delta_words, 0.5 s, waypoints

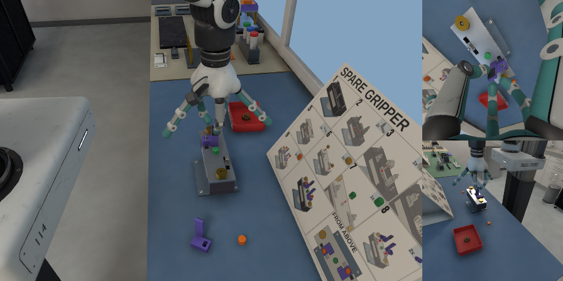R 9 395 538, 1 100 0, -18 0 98, 26, tips 0 -21 147, 111 -36 131, 12 17 146, -13 17 147, -112 -37 130. Camera 548, 0 64 77, 100 0 0

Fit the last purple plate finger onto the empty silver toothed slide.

R left 10 up 20 near 50 cw 7 close 1t500499500i501500499m501501500r499501500l500500500
